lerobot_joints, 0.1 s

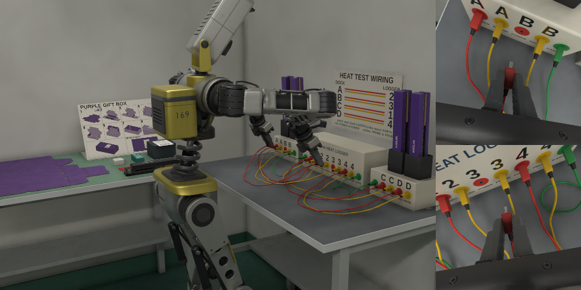R joints 85 16 -108 92 -127 72 -84, 519 -38 894, 50 -8 -87, -14 -99 0, 13. L joints 96 61 -122 102 -124 47 -112, 519 337 894, 49 8 -87, 15 -99 0, 13. Torso joints 447. Base. Camera -602 -1491 1401, 41 88 -23, 90 -43 -3
{"right_j1.pos": 85.2, "right_j2.pos": 15.7, "right_j3.pos": -107.8, "right_j4.pos": 91.9, "right_j5.pos": -127.3, "right_j6.pos": 72.1, "right_j7.pos": -83.7, "right_grip.pos": 12, "left_j1.pos": 96.1, "left_j2.pos": 60.7, "left_j3.pos": -122.3, "left_j4.pos": 101.8, "left_j5.pos": -124.0, "left_j6.pos": 47.2, "left_j7.pos": -112.2, "left_grip.pos": 12, "t1.pos": 446.6, "forward.pos": 0.0, "left.pos": 0.0, "turn_left.pos": 0.0}

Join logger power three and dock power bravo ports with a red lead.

{"right_j1.pos": 82.9, "right_j2.pos": 11.4, "right_j3.pos": -108.2, "right_j4.pos": 80.6, "right_j5.pos": -126.3, "right_j6.pos": 63.8, "right_j7.pos": -94.7, "right_grip.pos": 0, "left_j1.pos": 93.6, "left_j2.pos": 56.0, "left_j3.pos": -123.3, "left_j4.pos": 91.0, "left_j5.pos": -116.9, "left_j6.pos": 37.7, "left_j7.pos": -125.1, "left_grip.pos": 0, "t1.pos": 446.0, "forward.pos": 0.2, "left.pos": 0.0, "turn_left.pos": 0.0}
